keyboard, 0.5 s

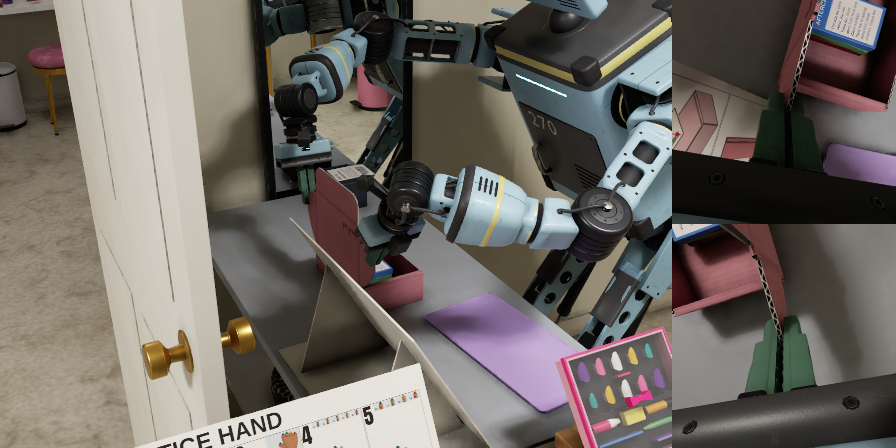R -83 720 1585, 9 96 -27, -93 -2 -36, 2. L 45 724 1317, -28 85 44, 86 1 51, 2. Base. Camera 875, -2 44 90, 100 3 0

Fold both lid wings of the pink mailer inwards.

R> d18 f1 w4 k2 e20 j2 x2 L> d15 f1 w13 q20 j2 x2
